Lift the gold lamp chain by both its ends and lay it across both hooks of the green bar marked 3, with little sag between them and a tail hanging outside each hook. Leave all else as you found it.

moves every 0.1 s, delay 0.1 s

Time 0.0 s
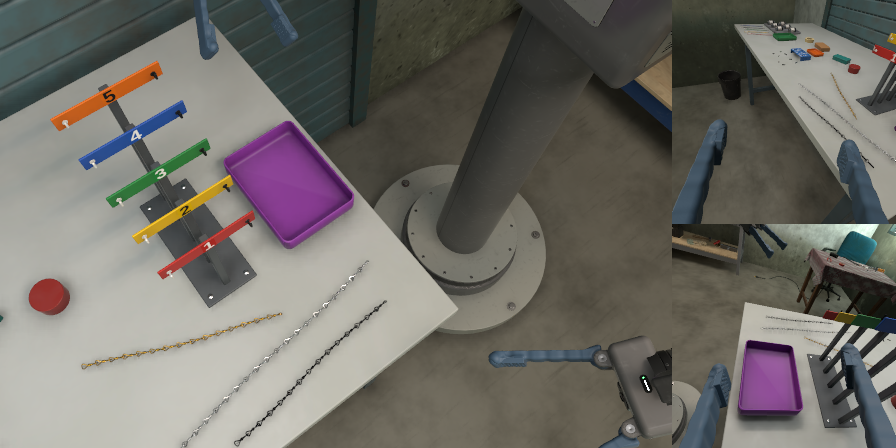C566 R472667396536543417427457447124e501689494 L551679270411541481483508598124e679607295

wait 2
L499500500499501500500
L498500501496502499500
L497501502494504499500
L496502503491506498500
L494503504488508497500
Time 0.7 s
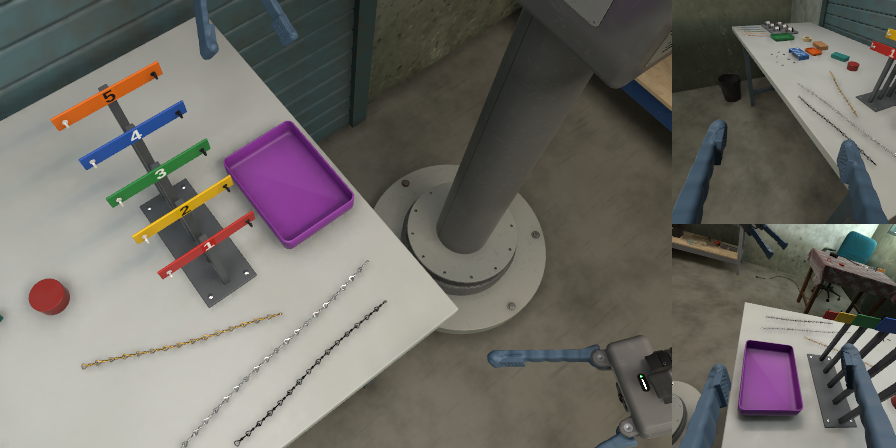C566 R472667396536543417427457447124e501689494 L550679271410540482486512598124e678607295

L493503504485510496500
L491503505482512496500e497509496
L491503505479514496500
L489503506476516496500
L488504507473518496500
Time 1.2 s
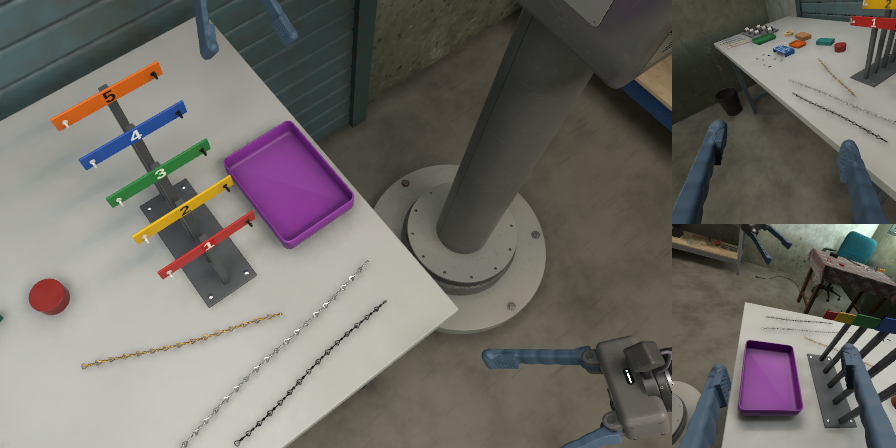C566 R472667396536543417427457447124e501689494 L547680273410541487503537593124e677610293

L487506507471520495500
L486506508468521495500
L485506508465523495500
L485507508463524496500
L484506508461526496500
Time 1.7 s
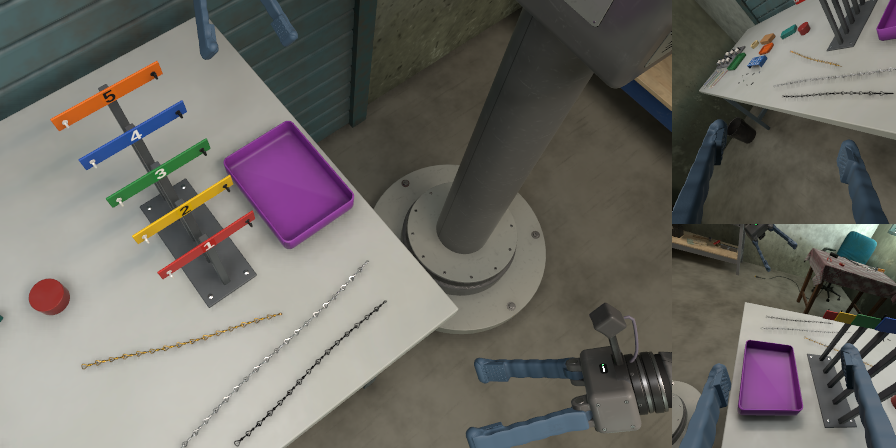C566 R472667396536543417427457447124e501689494 L541682276410543495531572562124e673614290

L484507507459527496500
L483507507457528497500
L483508507455530498500
L483508506454531498500
L482509506452532498500
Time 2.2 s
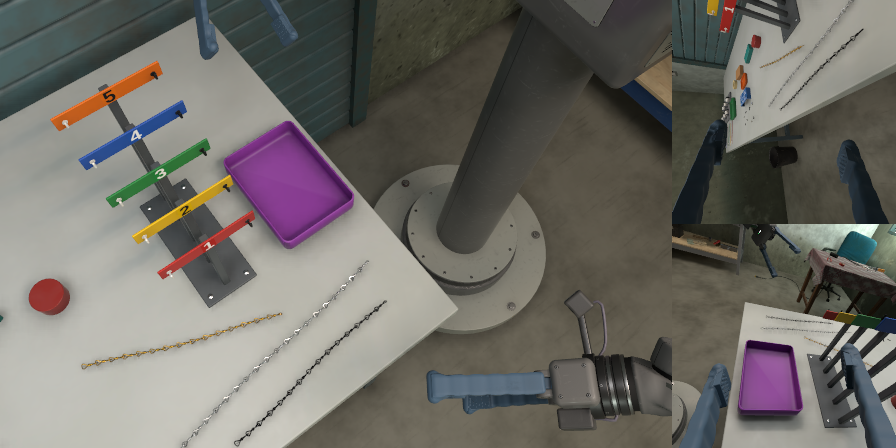C566 R472667396536543417427457447124e501689494 L534685279412547503547588493124e668620287

L482509505451533498500
L481509504450534499500e481513491
L482509503449535499500
L481508502448536500500
L481508501448536500500
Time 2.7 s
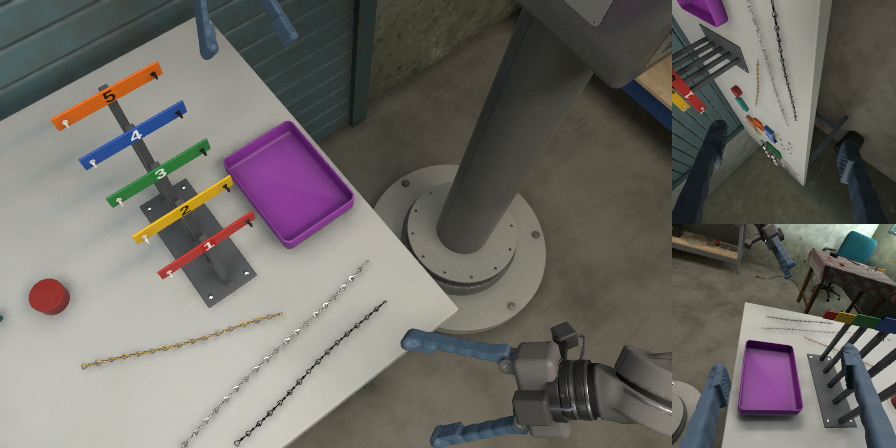C566 R472667396536543417427457447124e501689494 L526689281416553509525553419124e661626283

L481507499448536500500
L481507498448537500500
L481507498449537500500
L481506496449537500500
L481505496450537500500
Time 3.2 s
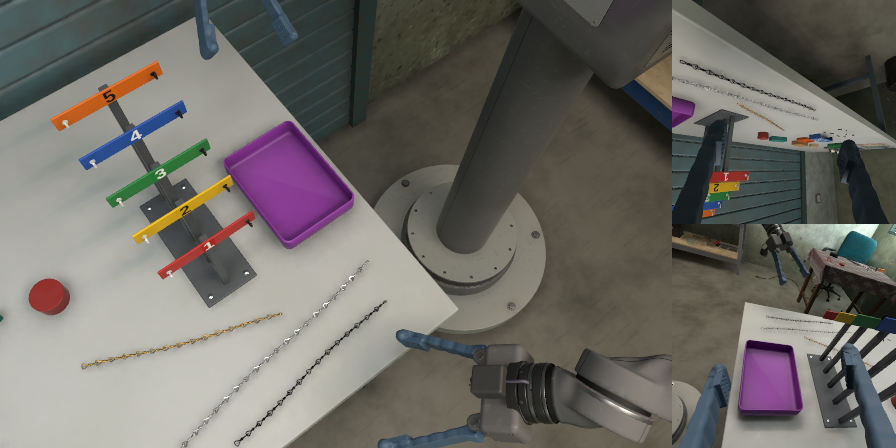C566 R472667396536543417427457447124e501689494 L518692281421560510474481405124e652632280

L481504494451537500500
L481503494452536499500
L481502493453536499500
L481502493455535499500
L482501492456534498500
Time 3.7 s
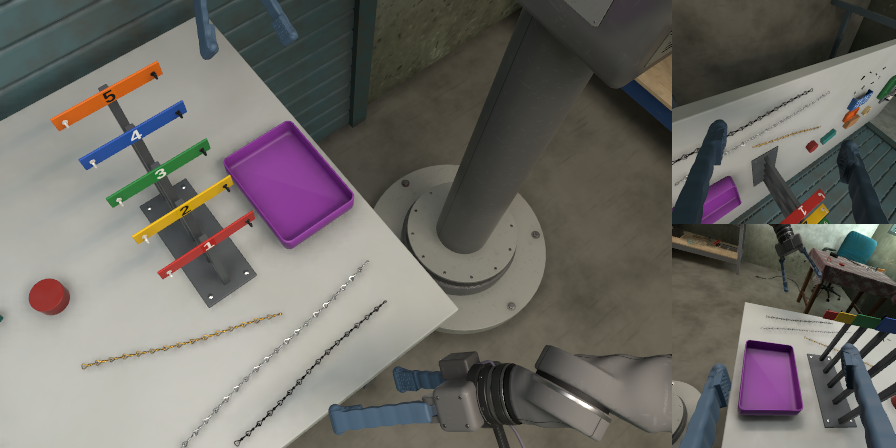C566 R472667396536543417427457447124e501689494 L510694279426567506436432465124e642636278

L482500492458533498500
L483499492460532497500
L484498491462530497500
L485497492464529496500
L486497491465527496500
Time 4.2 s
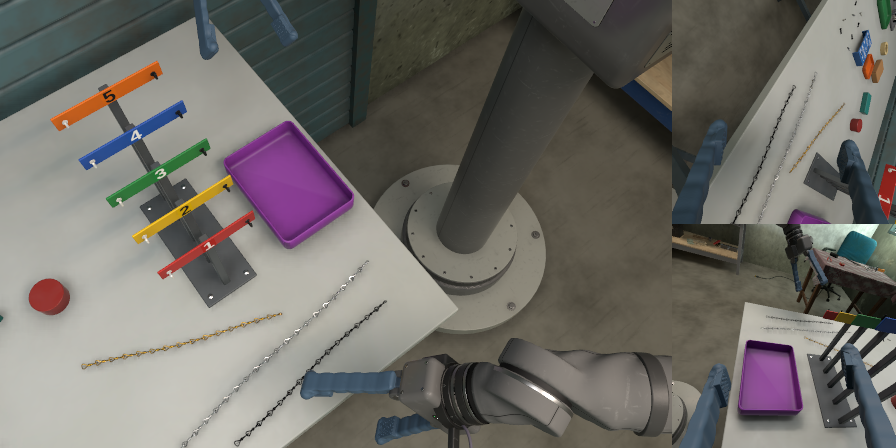C566 R472667396536543417427457447124e501689494 L503694275430571499434436539124e633638276

L486497492468526496500
L487496492470524496500e483504500
L487495493473522496500e484504500
L489496493476520495500e486504500
L490496494478518496500
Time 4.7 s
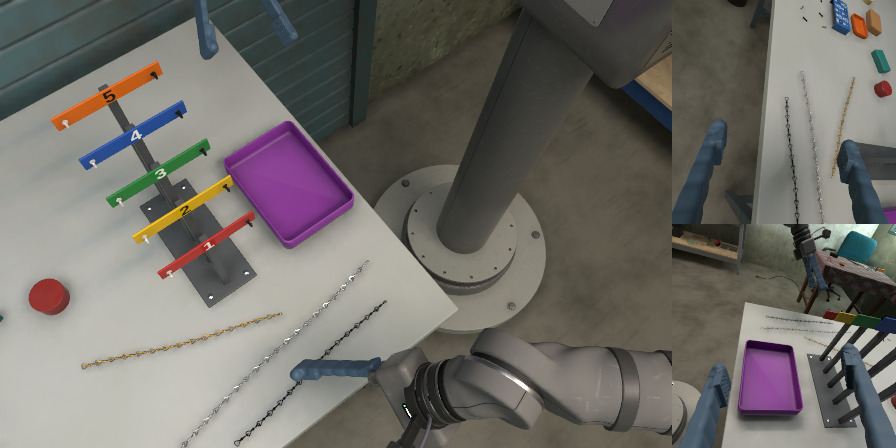C566 R472667396536543417427457447124e501689494 L497692272433573492454467583124e625639276

L492496494480516496500
L492496495483513497500
L494497496486511497500
L495498497489509497500
L496498498492507498500
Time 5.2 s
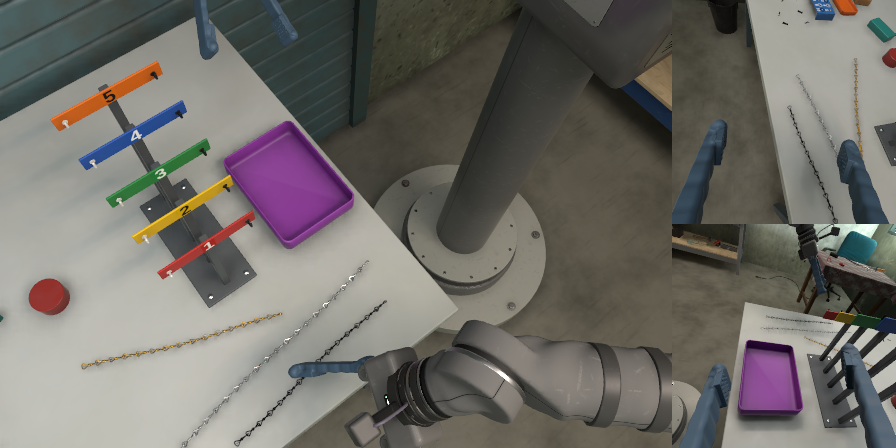C566 R472667396536543417427457447124e501689494 L494691269434574486472493596124e621639276

L497498499494505499500
hold
hold
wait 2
R501500498
R502500494501500499500
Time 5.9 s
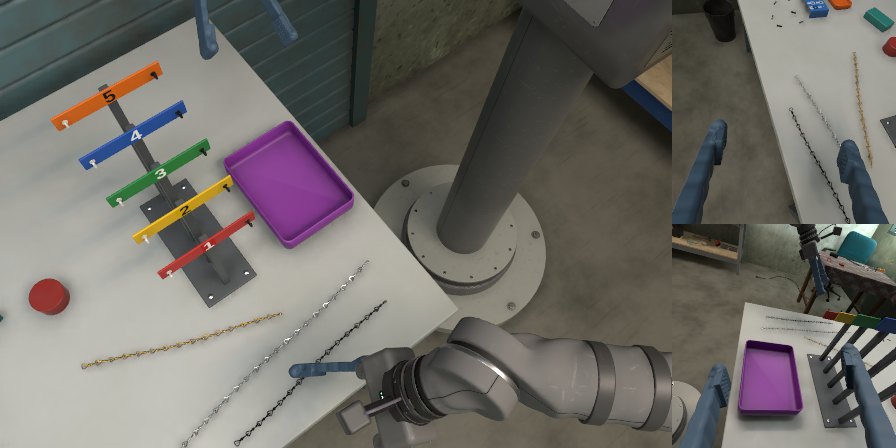C566 R472667396536543417427457447124e501689494 L493690269435574485478500598124e619639276

R504499487503501497500
R506499480505502496500e489496490
R509499472508503495500e485493486
R513498466509503494500e481491483
R516498460511504493500e478489478
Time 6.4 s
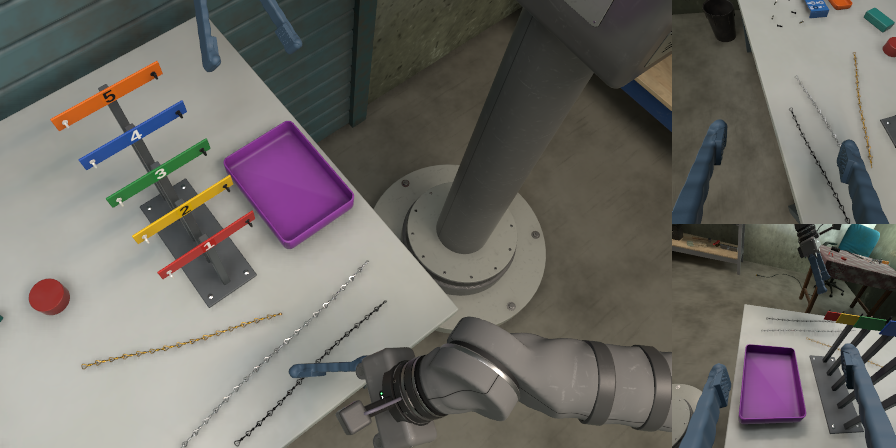C566 R474667390536546419425463446124e497688491 L493690269435574485478500597124e619639276

R519497456512506493500e476487475
R523497453513508493500e474484473
R526497452513509494500e473481471
R529498452514511494500e472477470
R531499453514512495500e471473469
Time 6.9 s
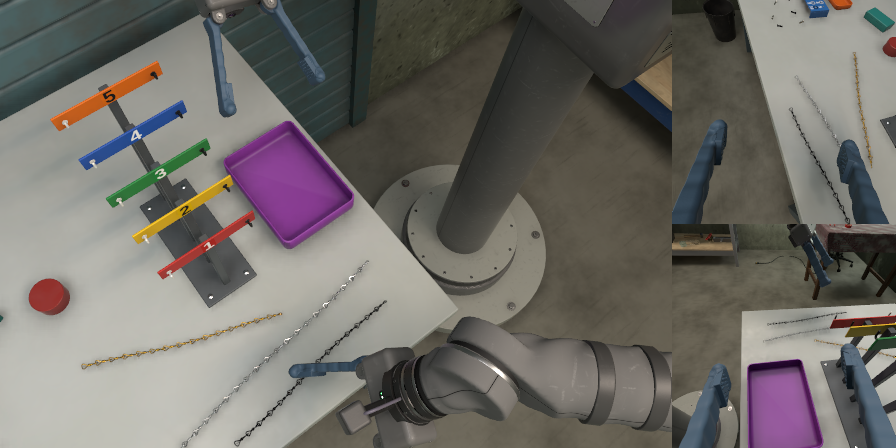C566 R483666371535556425417481447124e487681480 L493690269435574485478500597124e619639276

R532500455513514496500e471470469
R532502458512515497500e472466470
R531504463511516497500e474464471
R529507468509517498500e475461473
R527509473508517499500e477460475
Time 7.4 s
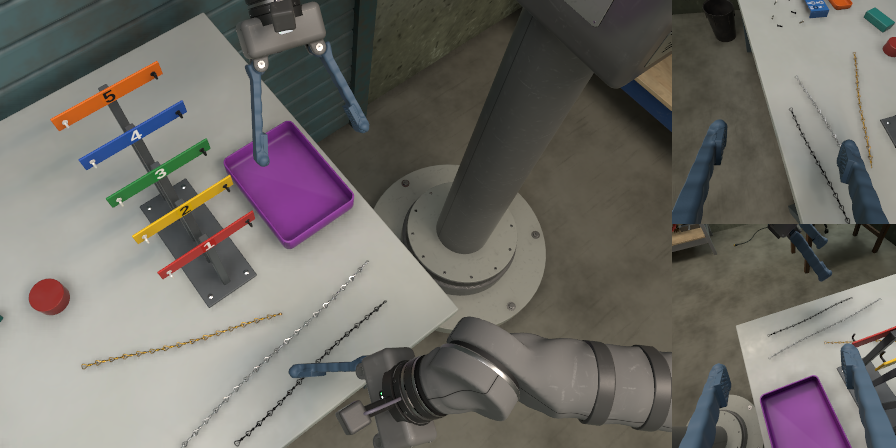C566 R496667353524569432407495462124e475668467 L493690269435574485478500597124e619639276

R524512479506517499500e480459478
R521513483505517499500e482459480
R517514488504516499500e484459483
R512514492503515500500e487461485
R508515496502514500500e489463488
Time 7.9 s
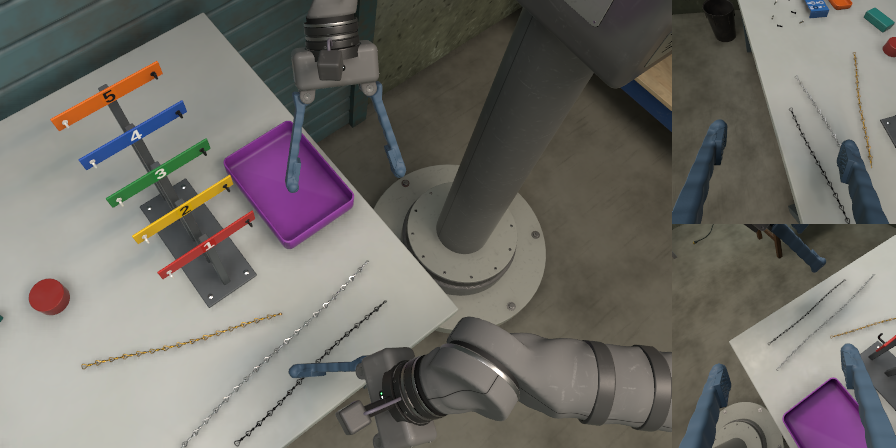C566 R506672343508575435401499486124e466651457 L493690269435574485478500597124e619639276

R505514499501513499500e491467491
R502512500501511499500e493470493
R500510501500509499500e495475495
R500508502500507500500e496480496
R500506502500505500500e497485497
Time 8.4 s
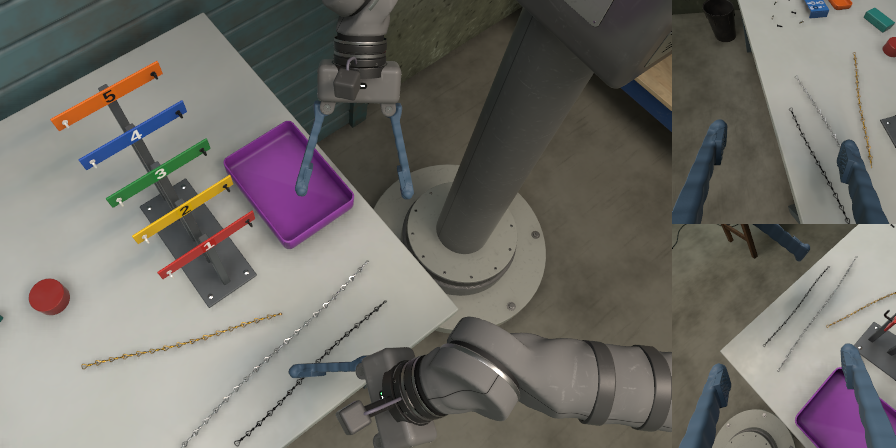C566 R508677342497576436400500504124e463638453 L493690269435574485478500597124e619639276

R500504502e498491498
Re499495499
R499501500
hold
hold
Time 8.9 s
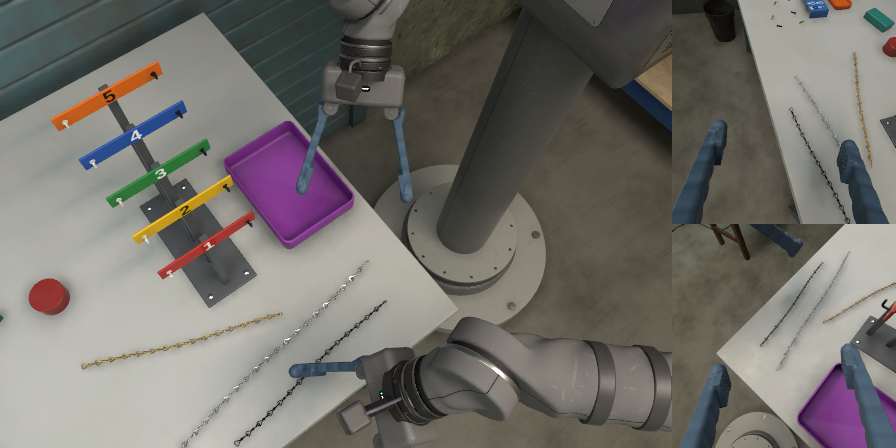C566 R508679343494576436400500509124e462634452 L493690269434574485478500597124e619639276

R500500500
R500500500500500500488
R497503496501504500500
R492508489502509499471
R486513481503515499500
R482517476503520499478
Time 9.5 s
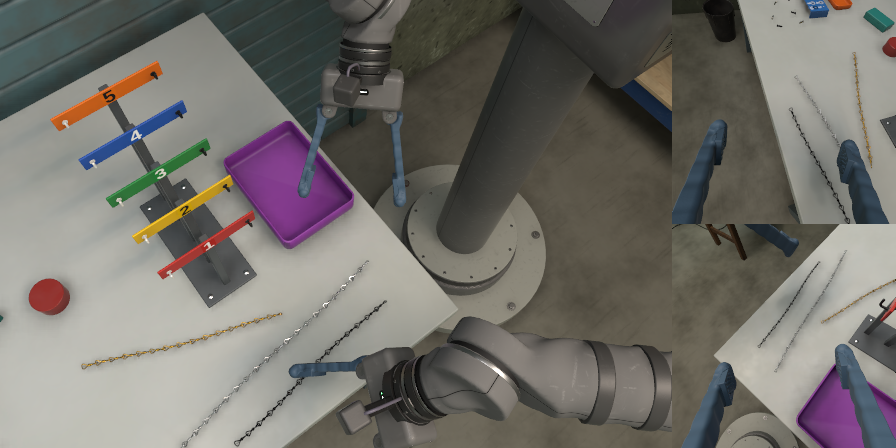C566 R506680342492577437401500513101e462634450 L493690269435574485478500597124e619639276

R480519473502523500500e509498460
R479521473502524500482e510488457
R478522473501524501500e511480456
R477522474501525501482e513477456
R477522475500525502500e516478455
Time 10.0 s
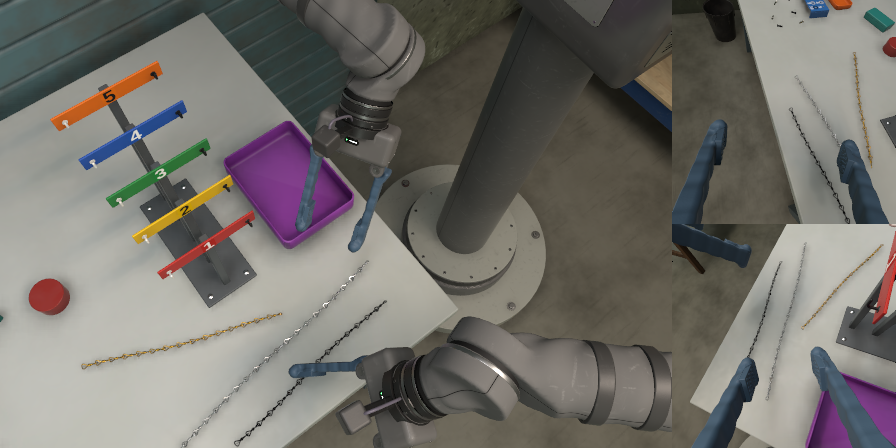C566 R498688331474580445410500543062e466632434 L493690269435574485478500597124e619639276

R478523475499524502484e519480455
R478525477498524502500e522483456
R478526478497524503500e525486457
R479525481497523503500e526491459
R480524483497521503500e526496463
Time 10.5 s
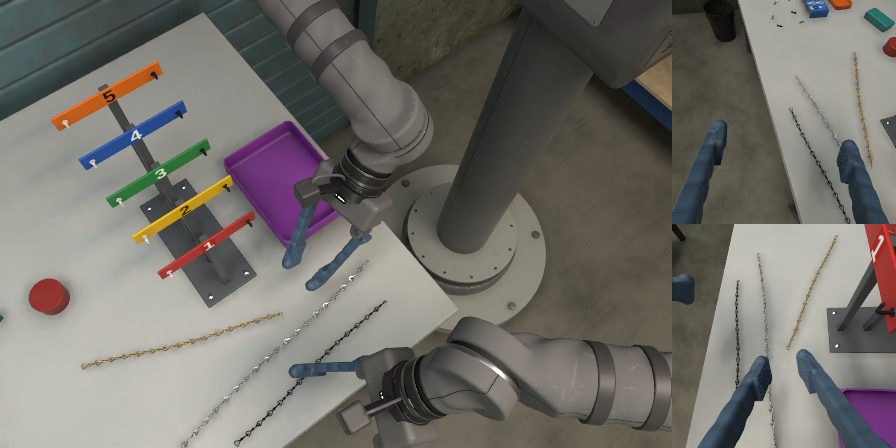C566 R489699321455578457430499572030e474624415 L493690269435574485478500597124e619639276

R482523486497518503500e524499469
R485522489498513502500e520501476
R489517493498508501500e514500484
Re507500492
hold
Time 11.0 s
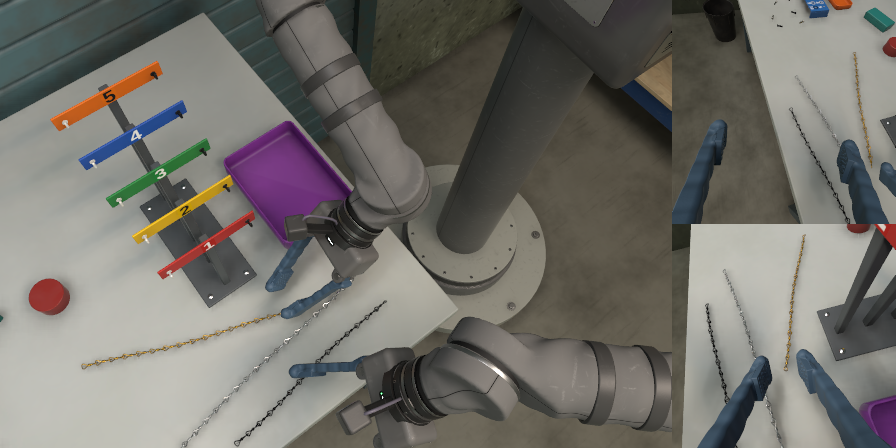C566 R482708315443575467450500586030e483623403 L493690269435574485478500597124e619639276

R500500499500500500500
hold
R500500500
R499502499
R493510496e503503497
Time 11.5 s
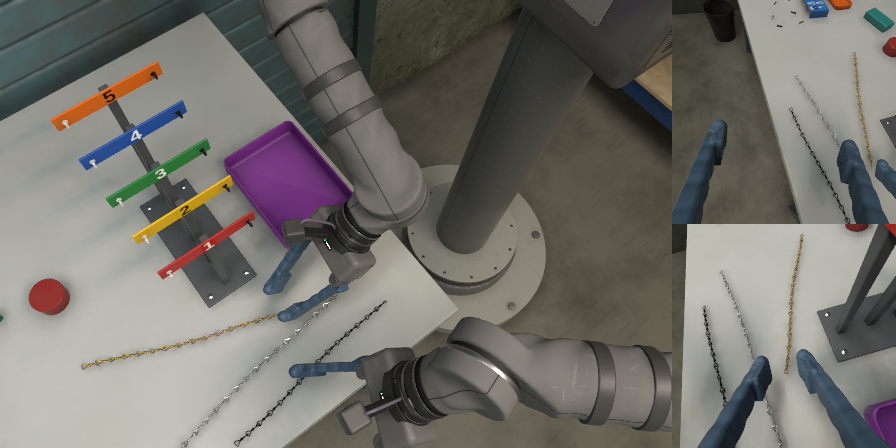C566 R481709314442575467451500587030e484623402 L493690269434574485478500597124e619639276

R488518493e506506495
R488523493e506510494
R491524495
R495520497
R497515498
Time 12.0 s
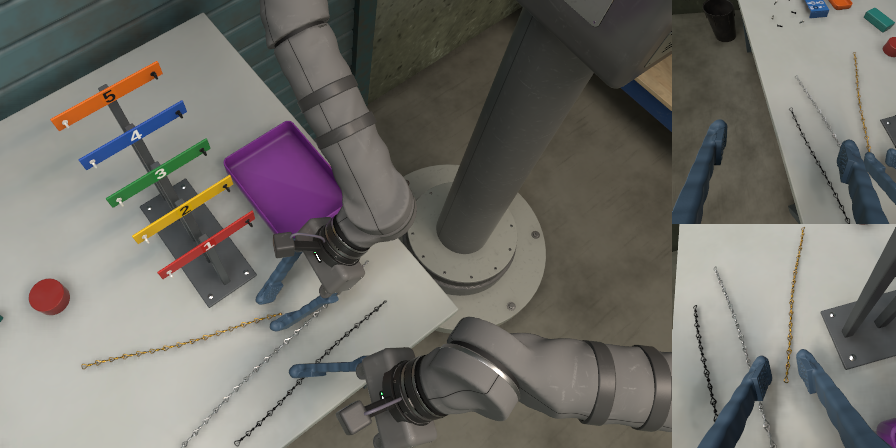C566 R477716312442575467451500587030e486626400 L493690269435574485478500597124e619639276

hold
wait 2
R500501500500500500490
R500501500500500500490
R500501500500500500490
hold
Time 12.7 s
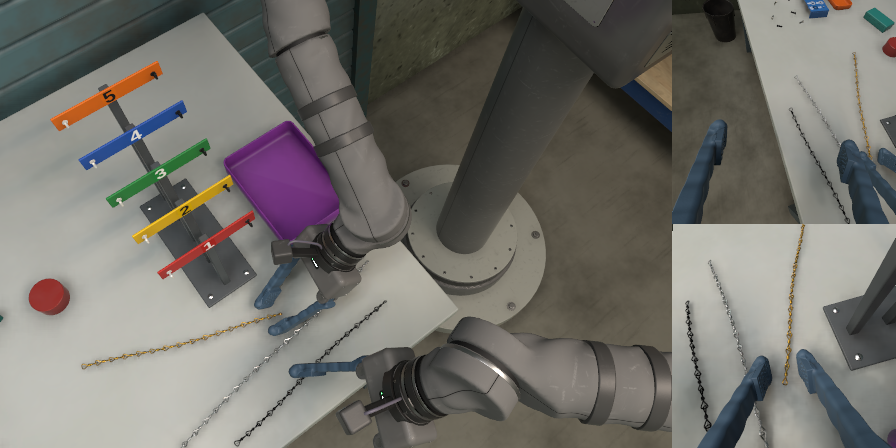C566 R477719312442574467451500587030e487629400 L493690269434574485478500597124e619639276

R500501500500500500480
hold
hold
hold
hold
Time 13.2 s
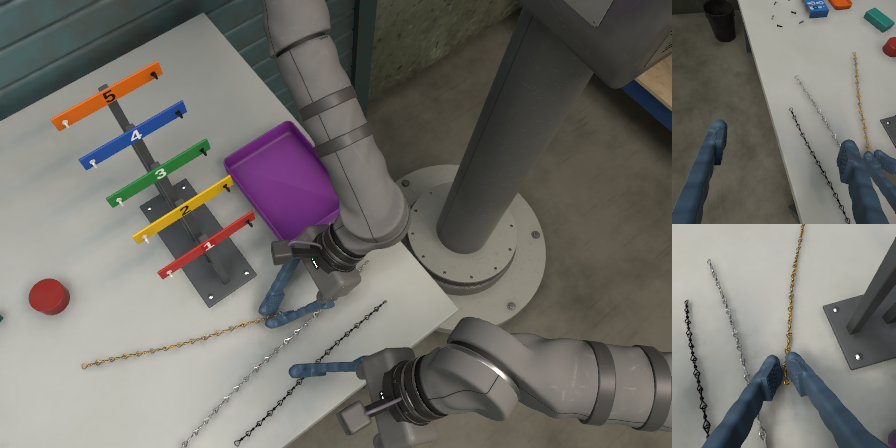C566 R477720312442575467451500587006e487629400 L493690269434574485478500597124e619639276

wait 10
R500500500
R501498500
R504492499500499500500
R508485499500498500500
R513477499501497499500
R518471501501497499500
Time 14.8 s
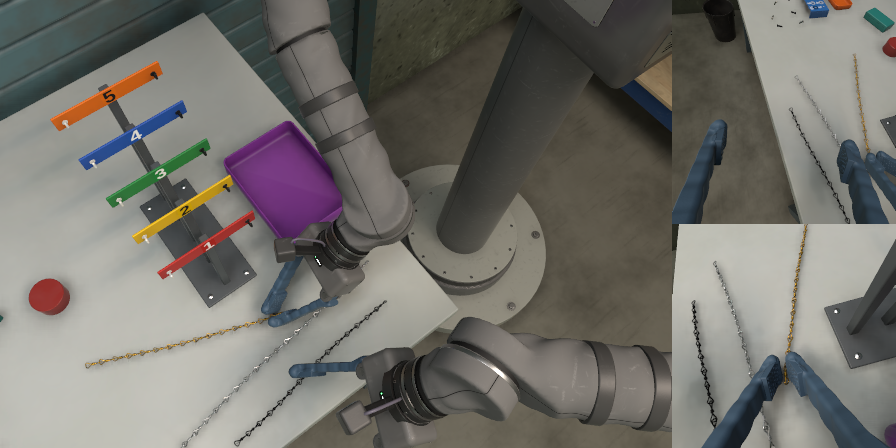C566 R478716312442574466449500586006e486628400 L493690269434574485478500597124e619639276

R525466503501496498500
R530463506501496498500 L499501501500501500491
R534463510502496498500 L495502508500502500500
R536465515502496498500 L490503516500504500474
R536469520502496499500 L484505527500507500500
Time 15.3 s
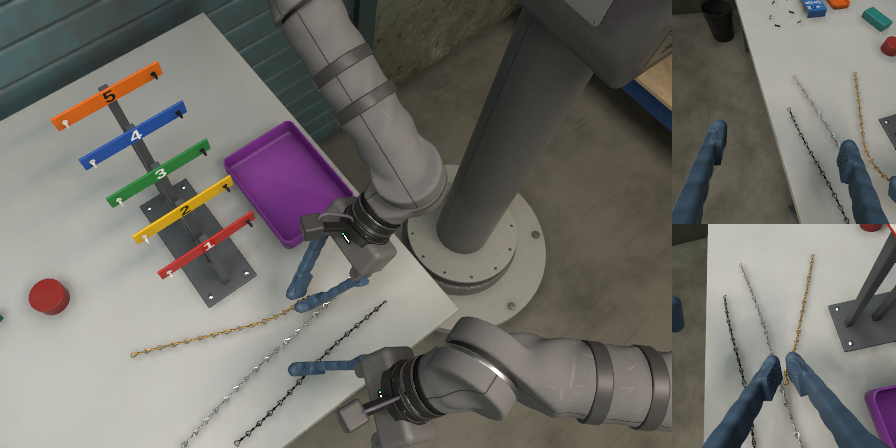C566 R490702314446576464445500583006e485617401 L492690270434574486479500598124e619639276

R535473526502496498500 L480508535500509500460
R533478532502495498500 L477511541500510500471
R530482537502495498500 L477513544499511501477
R525488539501496498500 L477514546499511501500
R519493540502497498500 L478516547500512501500
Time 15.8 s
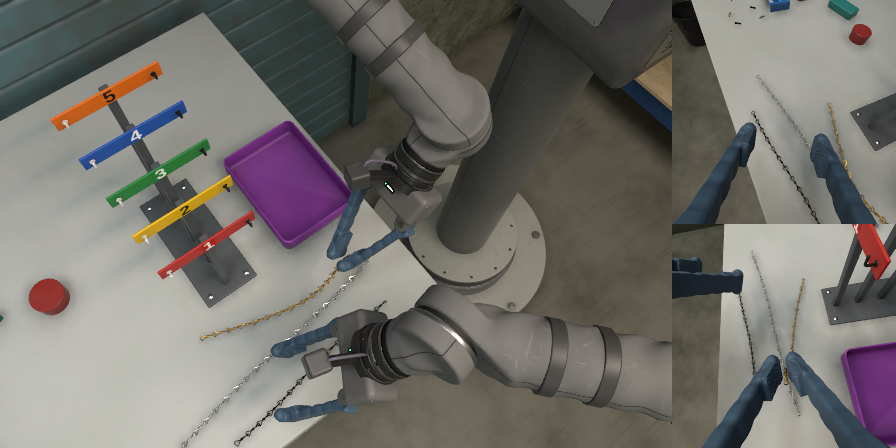C566 R504692326451578462439500579006e483605404 L484694286433574495492500600061e611642277

R513498537502497499500e492487514 L479517547500512501500
R508500534502497499500 L481518545500511501500
R505501528 L484518540
R503502521501498499500 L487517535
R502502512 L490514528e485515510
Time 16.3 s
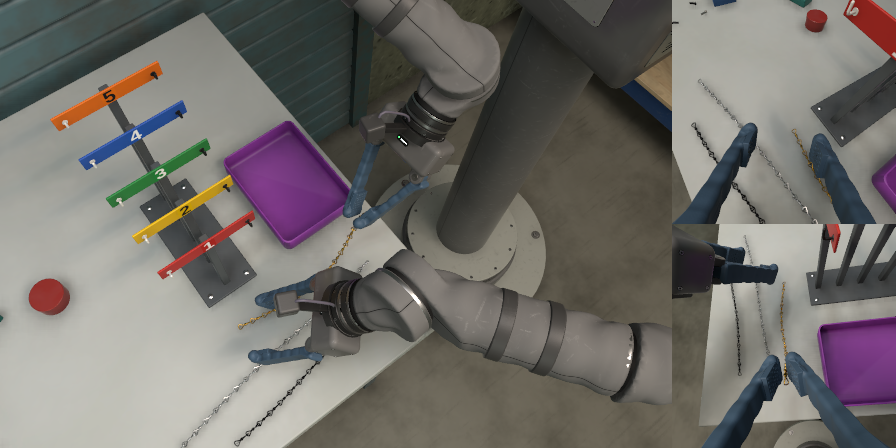C566 R509691340454580461435500576006e480600410 L475701304432573504507501600061e601648281

R501501506 L493510521e489513508
L496506512
L498503506
hold
hold
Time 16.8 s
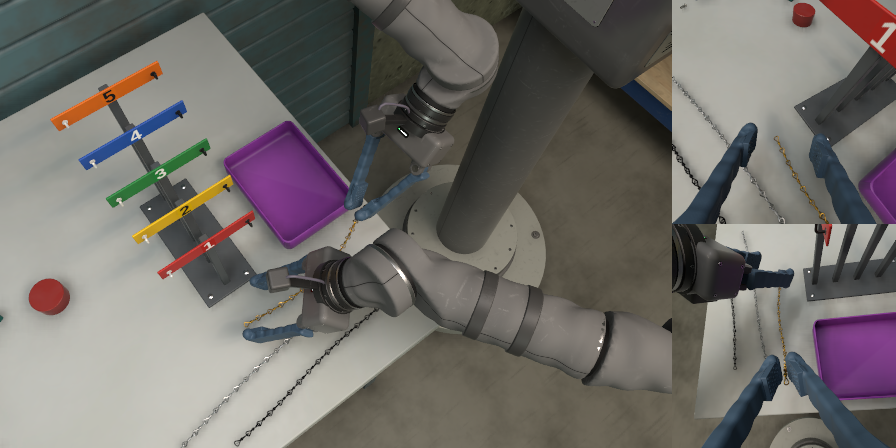C566 R509691343455580461435500576006e479600411 L473705311432573504507500600061e597653283

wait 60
L499502500500500500477
L494509500500498500500
L489518499500496500500
L487525499500495500500
L489528499500494500500
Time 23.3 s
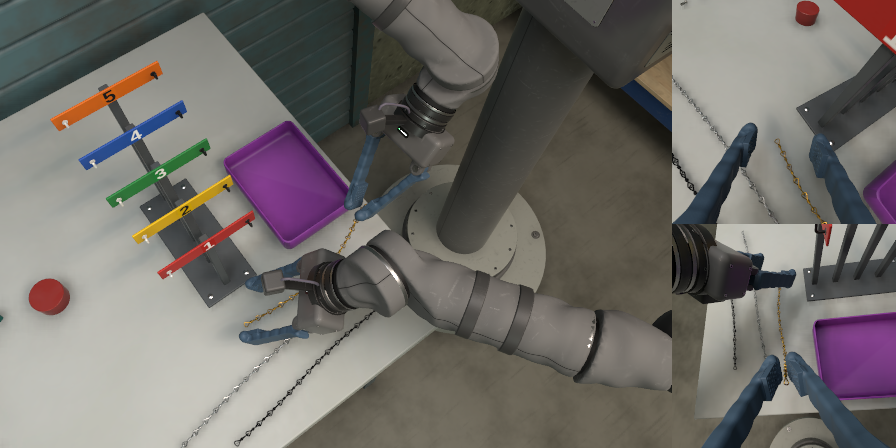C566 R509691343455580461435500576006e479600411 L471708311432573503505500600056e596654285

L492526500500495500500
L495523500500495500500
L498518500
L499513500500497500500
hold
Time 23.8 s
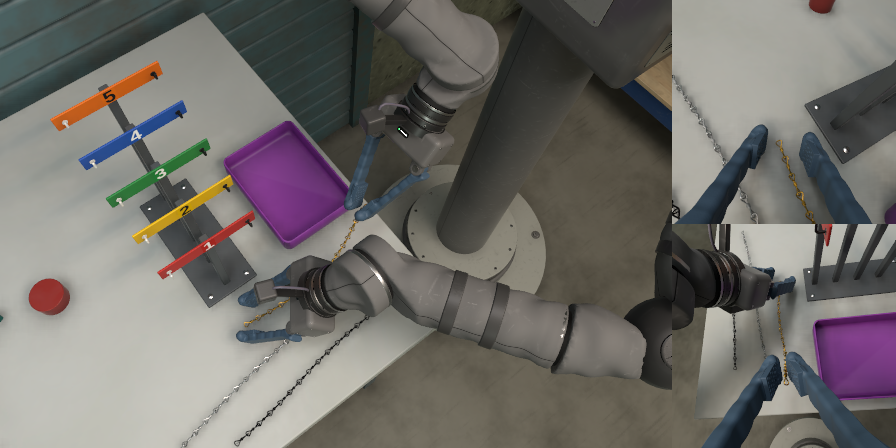C566 R509691343455580461435500576006e479600411 L468718311432573499498500600038e592660289

hold
L500502500500500500490
L500502500500500500490
L500502500500500500490
hold
L500502499499500500472
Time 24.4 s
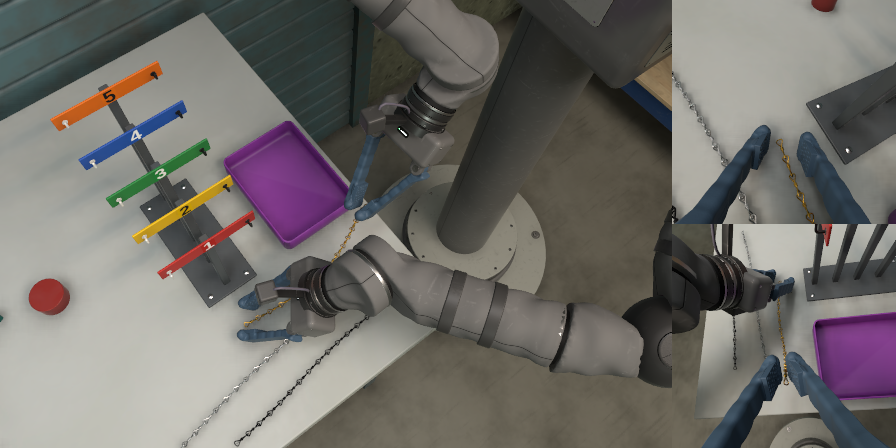C566 R509691343455580461435500576006e479600411 L468719311432573498497500600028e592661289

hold
hold
hold
L500500499
hold
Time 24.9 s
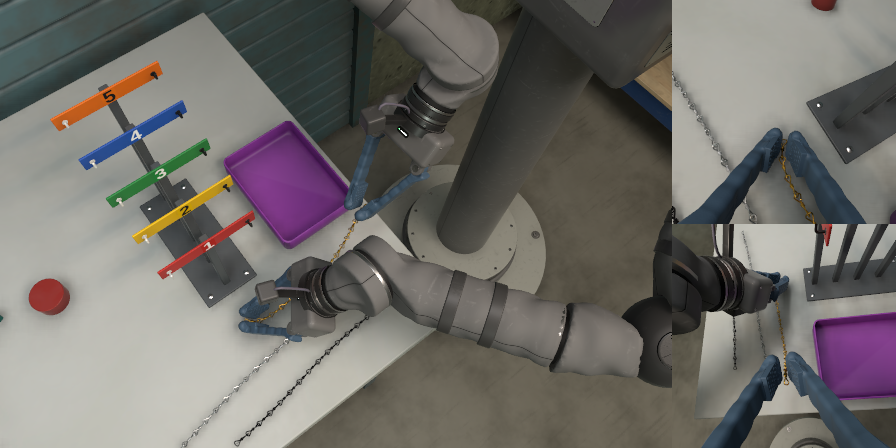C566 R509691343455580461435500576006e479600411 L468720311432573498497500600006e592661289

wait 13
R500499500 L499499500
R502496498500501500500 L498491497
R504491497500503500500 L497482493500499500500
R505485495500504500500 L495470489
R505479494500505500500 L494462486
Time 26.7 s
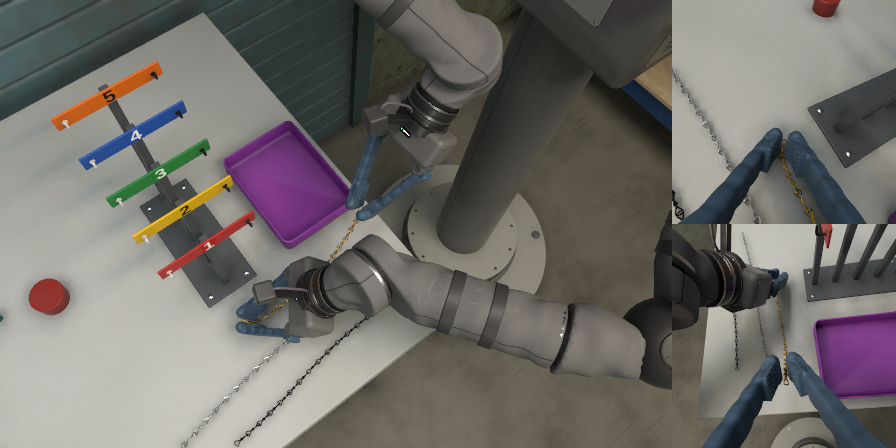C566 R510689342454580462436500577006e479599411 L467716309432573497497501600006e592660289

R504474494500505500500 L490451485500499500500
R503470494500506501500 L487444485
R500467495500507501500 L483438488501499500500
R496465497500508501500 L480435490501499500500
R491463499500508500500 L477435493500498501500
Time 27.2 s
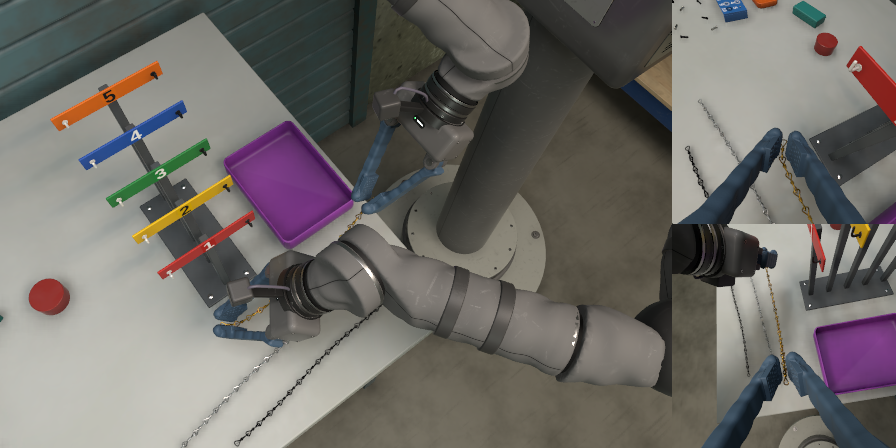C566 R511678340450580466443500582006e483593409 L462694303432573496495500600006e589649285

R486462502500509500500 L474435496
R481461504499509501500 L471436501500498501500
R477462507499509501500 L468437505500498501500
R472462511500508501500 L464441509
R466464515500509501500 L461445513499498501500
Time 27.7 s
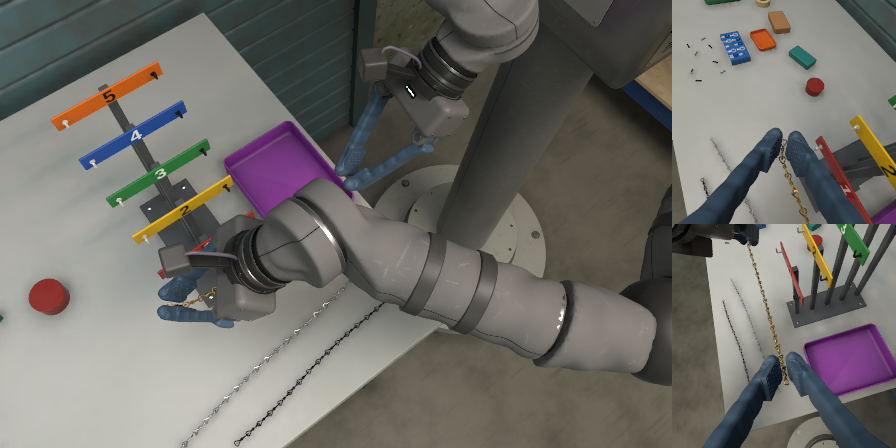C566 R504662341446579471453500589006e483583414 L451667303431572495493500600006e577636286

R460466520500509501500 L456450519499498501500
R456470525500510501500 L453456525499498501500
R454475528500509501500 L452467528500498501500
R455482530500509501500 L453477530500498501500
R459489529500508500500 L458487528
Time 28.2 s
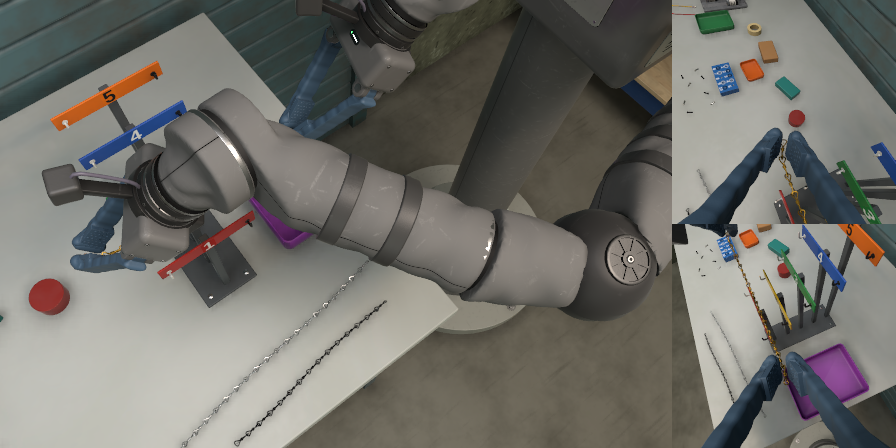C566 R487649350442579479465500594006e479575428 L432649312431572493490500600006e558623298

R463495527500507500500 L463494526499498502500
R469500523500506501500 L470499522
R476502518500504501500 L476502518
R486502511500503501500 L485502512
R493501506
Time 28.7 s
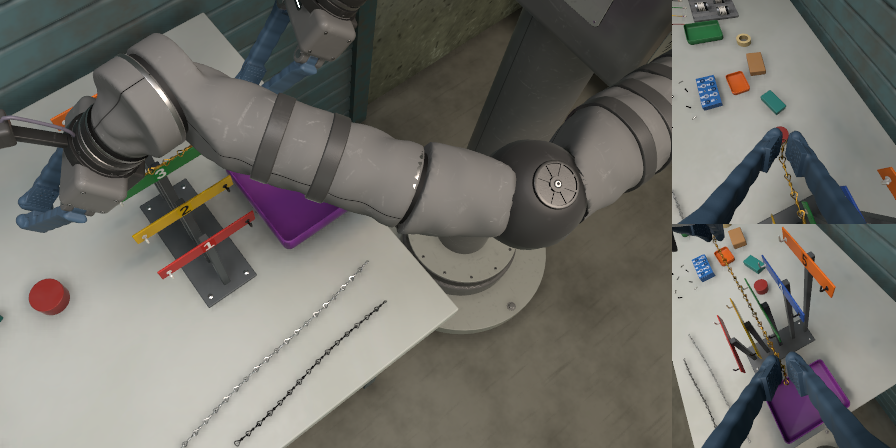C566 R473647360440578484474500596006e474575441 L418647322430571492489500599006e545619313

L498500502
hold
hold
hold
hold
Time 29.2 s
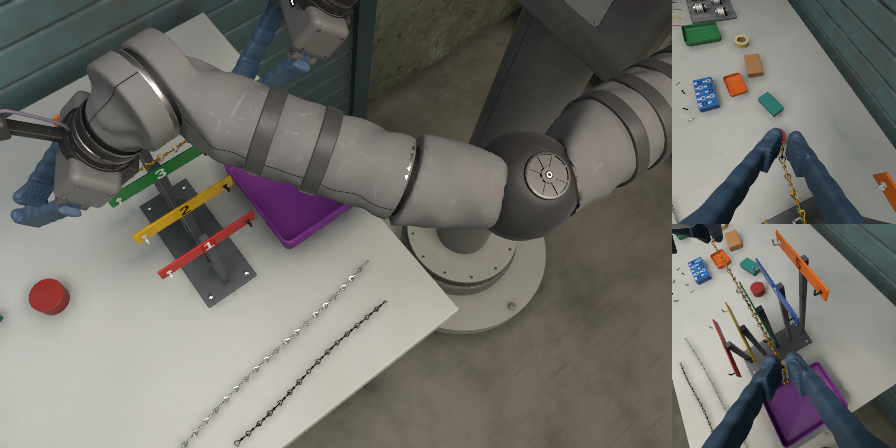C566 R472647361440578484475500597006e473575443 L417647323430571491488501599006e543619315

hold
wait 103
R500505500 L500507500
R500511500 L500514499
R500519500 L500523499
R501523500 L500527499501499500500
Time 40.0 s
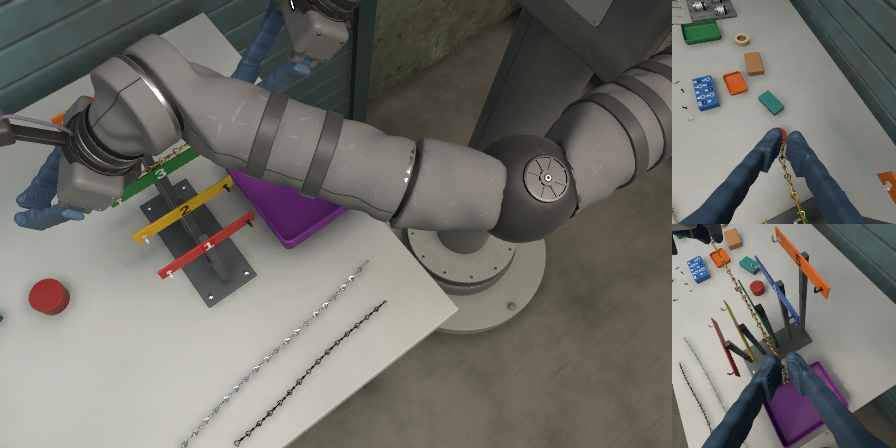C566 R472649361440578484475500597006e473576442 L417649322430571491488501599006e543620315

R501525500 L499528498506499498500
R502526501 L499526497511498497500
R502525501497500502500 L499524497516497495500
R501526501495500505500 L500522498519496494500
R499525500494500508500 L502521500520495494500
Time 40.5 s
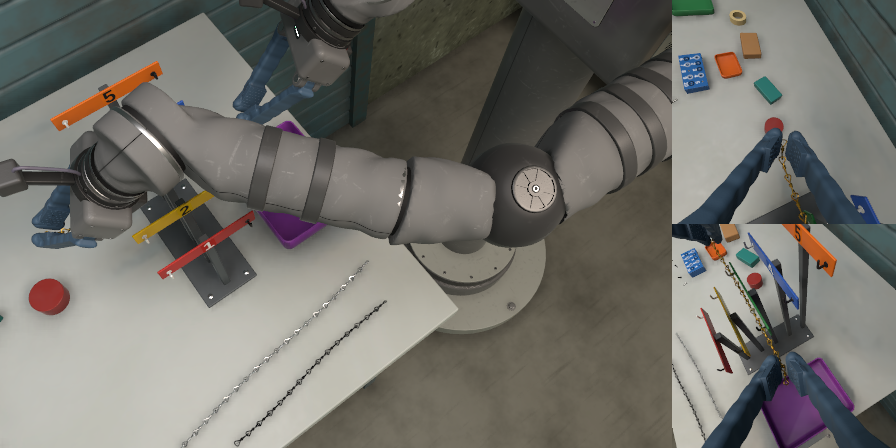C566 R472660361439577483475501597006e471581440 L417660321433574499485488598006e543625316

R497525498493499509500e501509485 L503522501520495494500
R494524495493500510500e505504481 L505522501521495494500
R492523493492500510500e508501478 L507522503521495494500
R489521491492500510500e508502477 L509521504521495493500
R487519490492499510500e510501476 L511521506521496493500
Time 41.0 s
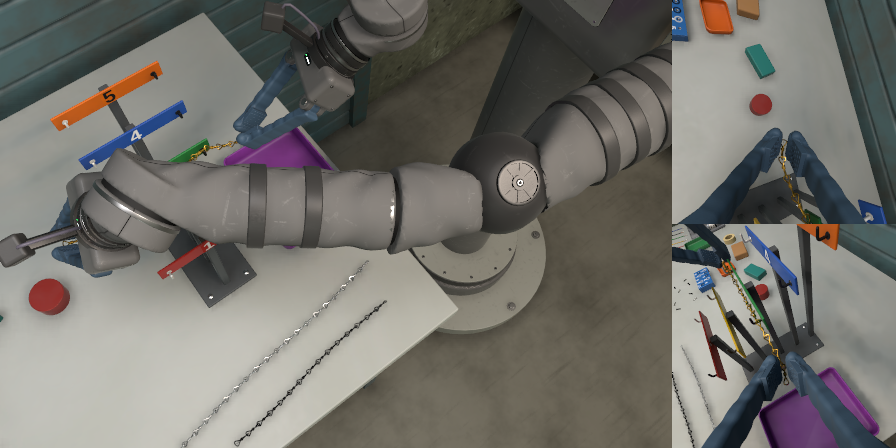C566 R470670360429566476474507596006e472585433 L418670322439577517476461589006e541628321

R486516490493500509500e515494473 L512519508519496494500
R486512490494500509500e521487471 L513517509517496495500
R488507490496500506500e517489478 L514513507514497496500
R490505492e509495488 L512510507511498497500
R493503495e503499496 L508505505
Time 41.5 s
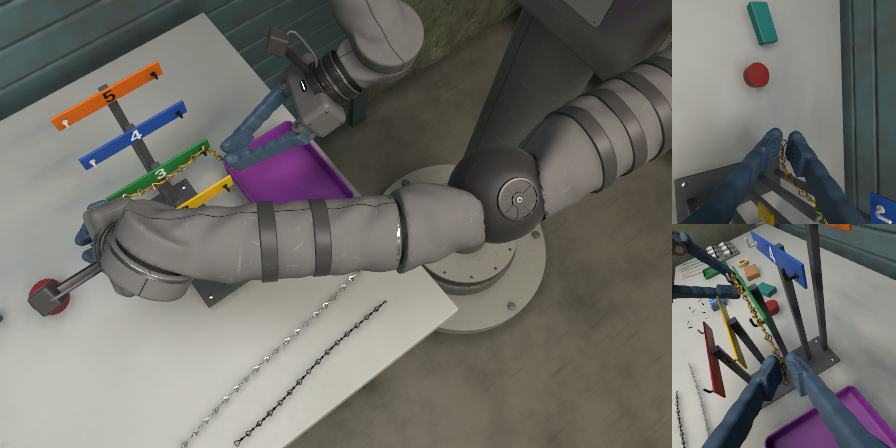C566 R465676356421554470473513595006e478582422 L423677325444575534468442575006e542632320

R496501498
hold
hold
hold
hold
L500500500
